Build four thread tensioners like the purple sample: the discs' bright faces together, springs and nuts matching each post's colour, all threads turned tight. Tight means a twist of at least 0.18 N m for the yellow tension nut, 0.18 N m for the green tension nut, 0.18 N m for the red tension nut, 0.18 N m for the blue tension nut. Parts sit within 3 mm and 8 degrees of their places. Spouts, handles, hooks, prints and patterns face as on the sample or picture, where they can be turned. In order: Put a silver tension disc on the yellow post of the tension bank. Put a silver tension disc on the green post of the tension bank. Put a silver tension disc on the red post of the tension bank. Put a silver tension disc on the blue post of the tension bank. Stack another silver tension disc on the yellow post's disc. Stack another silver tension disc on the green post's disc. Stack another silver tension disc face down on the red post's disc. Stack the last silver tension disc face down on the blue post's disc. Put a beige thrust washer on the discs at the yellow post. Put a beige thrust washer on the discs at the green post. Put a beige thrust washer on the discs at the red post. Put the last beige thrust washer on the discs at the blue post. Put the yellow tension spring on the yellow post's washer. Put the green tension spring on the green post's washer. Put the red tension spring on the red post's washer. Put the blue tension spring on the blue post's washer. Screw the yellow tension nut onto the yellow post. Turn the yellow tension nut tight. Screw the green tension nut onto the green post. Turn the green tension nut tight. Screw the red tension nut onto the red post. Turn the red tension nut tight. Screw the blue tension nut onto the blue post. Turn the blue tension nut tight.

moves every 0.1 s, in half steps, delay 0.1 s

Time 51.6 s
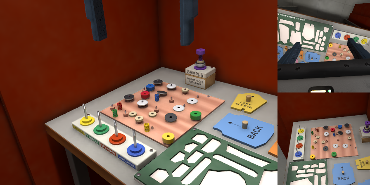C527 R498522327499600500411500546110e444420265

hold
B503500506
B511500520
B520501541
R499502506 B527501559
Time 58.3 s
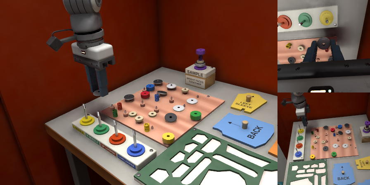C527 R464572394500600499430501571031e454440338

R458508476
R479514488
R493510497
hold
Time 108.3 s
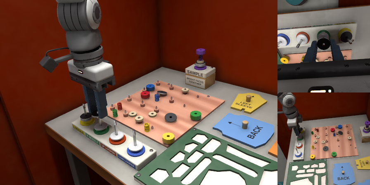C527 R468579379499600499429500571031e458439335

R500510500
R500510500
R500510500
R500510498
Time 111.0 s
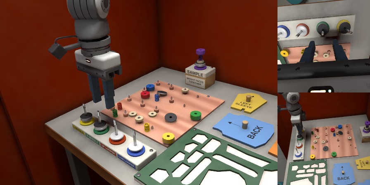C527 R475573387495600496429500571041e463442337

R567512573491500508500
R567512573492500510500
R568512575490500510500
R568514575490500508500
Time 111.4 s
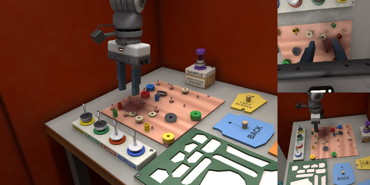C527 R490576403488599488429500571041e473456349

R565512574491502508500
R565512574493502508500
R562518570493500508500
R554526562493500508500
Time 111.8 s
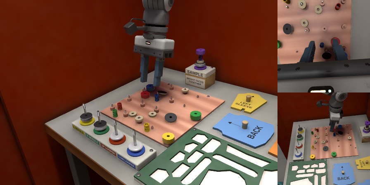C527 R505579420481596481430500571041e482477360

R538528543495500505500
R519526520498500502500
R506518507
R500508502500500500500
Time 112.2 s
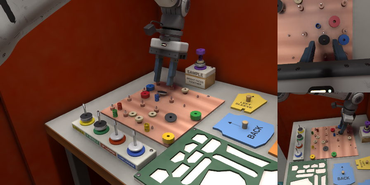C527 R511585427477595478430500571041e486492364

hold
hold
R500498500
R500502500
R498508498
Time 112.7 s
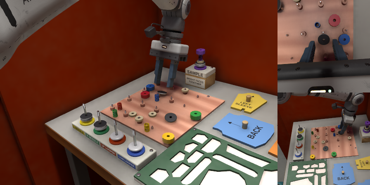C527 R512585427477595478430500571041e486493364

R495516497
R495524495
R494524493
R495518495500500502500
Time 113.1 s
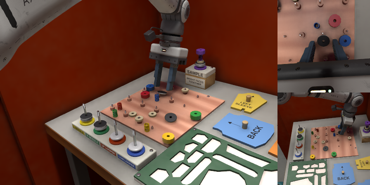C527 R511589426477595477430500571041e486494364

R497510497
R500504498
hold
R500498500500500500482
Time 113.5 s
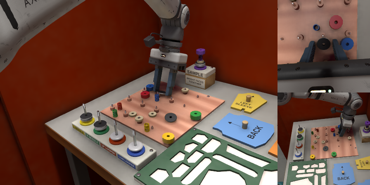C527 R510591426477595478430499571041e486494365

hold
hold
hold
hold
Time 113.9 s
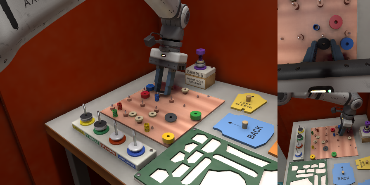C527 R510591426477595478430499571031e487494365

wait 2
R500490500
R500476498
R497454495502500498500
R493438485503500495500
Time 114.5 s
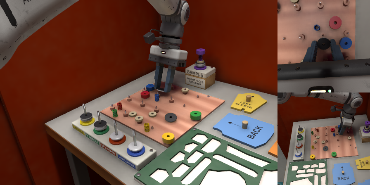C527 R510586426477595478430499571031e486490363

R479436461507500494500
R466448436509500492500
R456464418508500490500
R452478412508500490500
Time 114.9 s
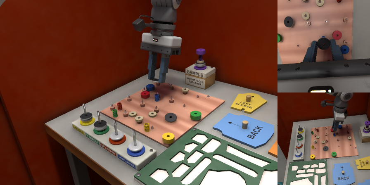C527 R503575413483597484430499571031e480465353

R454488410509500492500
R454492410509500492500
R451492408507500492500
R451492408506500490500
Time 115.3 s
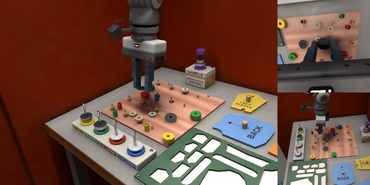C527 R493573394490599491430499571031e472447340

R452492410508500490500
R452494412509500492500
R457498417507500492500
R462502430505498495500
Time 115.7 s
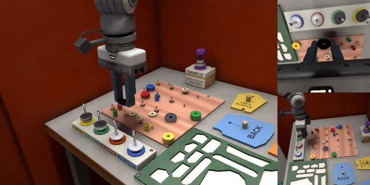C527 R483572375497600498430500571031e464436328

R474508455503500497500
R489514478502500498500
R498510492
R500504498
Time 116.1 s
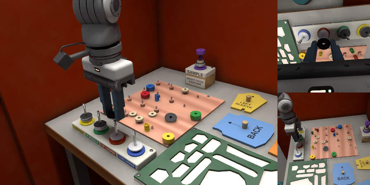C527 R479574368499600499429500571031e463434326

hold
hold
hold
R500502500
R498506500
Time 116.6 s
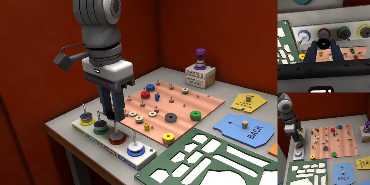C527 R479574368499600499429500571031e463434326

R498508500
R500510500
R500510500
R500510500
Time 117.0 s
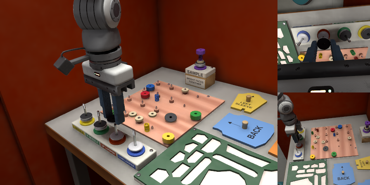C527 R479576368499600499429500571031e463436328

R500510500
R500510500
R500510500
R500510500
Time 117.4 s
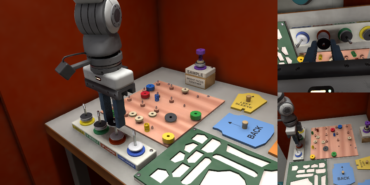C527 R479579368499600499429500571031e464437330

R500510500
R500500500
hold
hold
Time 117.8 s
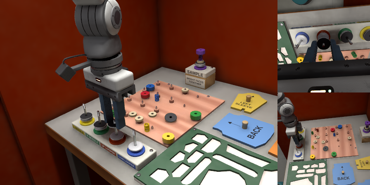C527 R479579368499600499429500571031e464437330

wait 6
R502502498
hold
hold
R500502500
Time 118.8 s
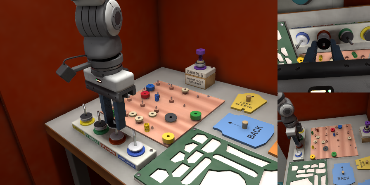C527 R479579368499600499429500571031e464437330

R500506500
R500508500
R500508500
R500508500
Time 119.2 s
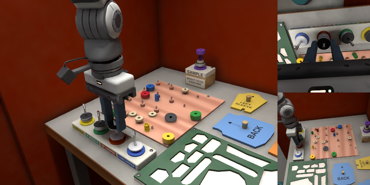C527 R479581368499600499429500571031e465438331

R500510500
R500510500
R500508500
R500508500
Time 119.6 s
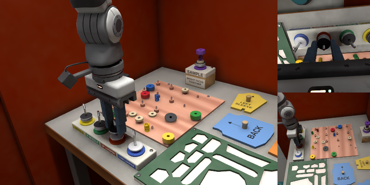C527 R479583368499600499429500571031e466439333

R500510500
R500510500
R500508500
R500508500
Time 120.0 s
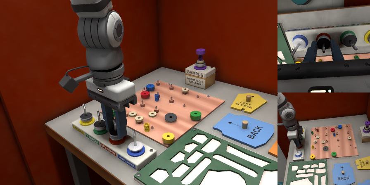C527 R479585368499600499429500571031e466441335

hold
hold
R500500500502500500510
hold
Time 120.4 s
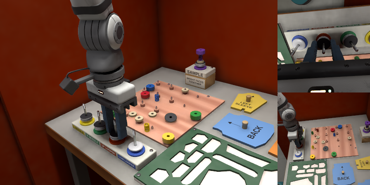C527 R479586368499600500429500571034e466441335

R500500500500500500500
hold
hold
R500492500
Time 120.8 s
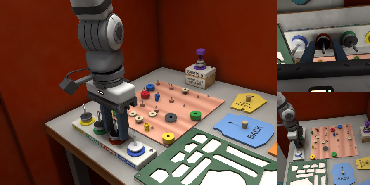C527 R479586368499600500429500571041e466441335

R500480500
R502462500500498500500
R506444501502494500500
R523448511505486497500
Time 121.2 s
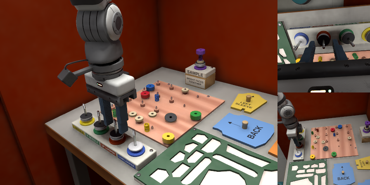C527 R480578368499600500428499569041e464436329

R542468524509476496500
R557490535511468496500
R561504536511466494500
R561512534511466494500
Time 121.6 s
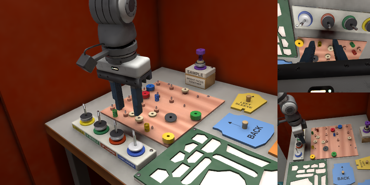C527 R491574375502600508415497552041e468436327

R561514536513466493500
R561516536513466493500
R561516534513464493500
R556520533513464493500
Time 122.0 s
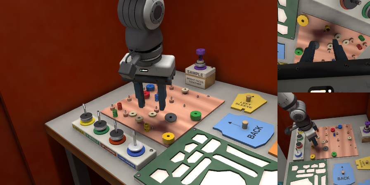C527 R504578383503598518404497528041e476441330

R554528531513466493500
R538530523509472496500
R519528510505482497500
R505518503503490497500
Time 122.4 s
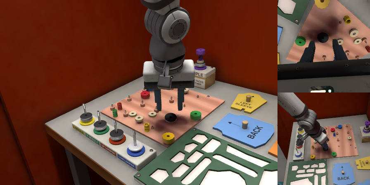C527 R513584387501597526400499508041e484447334

hold
hold
hold
hold
R500506500
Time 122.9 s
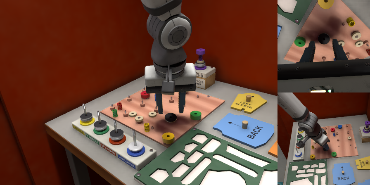C527 R513585388501596527400500506041e484448334

R500514502500500502500
R499522506503500503500
R500526508503500503500
R499522506
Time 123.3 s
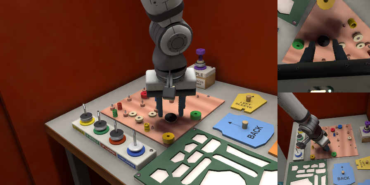C527 R513589389499596528400498506041e486451337

R501516504
hold
hold
hold
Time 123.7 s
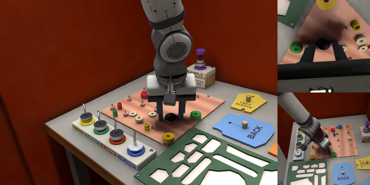C527 R513592389499596528400498506041e487453338

R500500500500500500482
hold
hold
hold
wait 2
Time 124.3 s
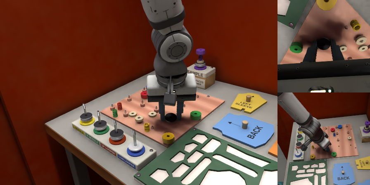C527 R513592389499596528400497506030e487453338

R500494498
R500484498500500500490
R498468498498504500500
R497452495496510501500
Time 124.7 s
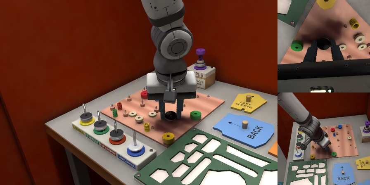C527 R513588389499596527400497507030e486450336

R491444486495516503500
R481446469491526504500
R470456457487532505500
R464468448487534505500
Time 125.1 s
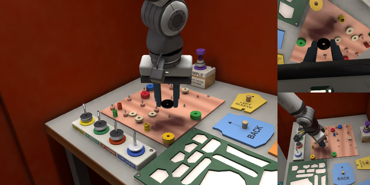C527 R509577383501598521403496525030e479442329

R461478445487534505500
R461484443487534505500
R459488441487534505500
R458490439487534505500
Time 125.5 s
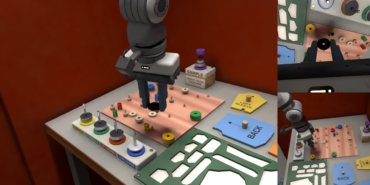C527 R500573371502599511413497549030e472435323

R459494441487534505500
R459498443487532507500
R466504454489526504500
R480510472493518504500
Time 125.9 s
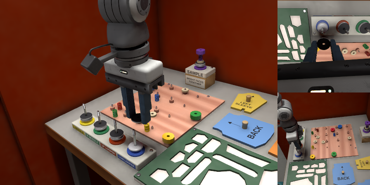C527 R492573359500600501427499568030e468432319

R491512488497510503500
hold
R500502498
hold
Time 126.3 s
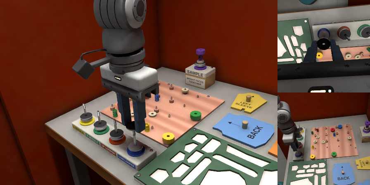C527 R490574357499600499430500571030e469433320

hold
hold
R498504500
R498508500
R500510500
